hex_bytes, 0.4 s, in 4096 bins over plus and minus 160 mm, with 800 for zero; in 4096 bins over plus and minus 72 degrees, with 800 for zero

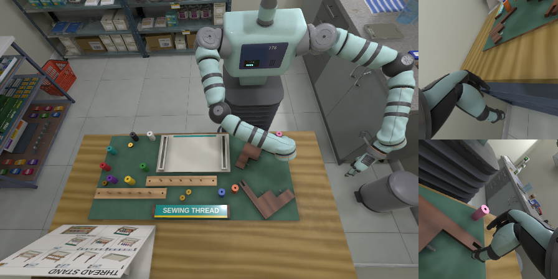R 292 833 396, 0 100 1, 55 0 84, 34, tips 13 8 105, 12 71 106, 5 36 62. L 593 851 287, -1 100 0, 66 0 75, 34, tips 13 -8 105, 13 -71 106, 5 -37 62. Base. Camera 913, -5 88 48, 100 5 0

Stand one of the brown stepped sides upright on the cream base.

73486D8CF7F680376B947800800800800800800800800800800800800800800800968800800800800800800800800800800800800
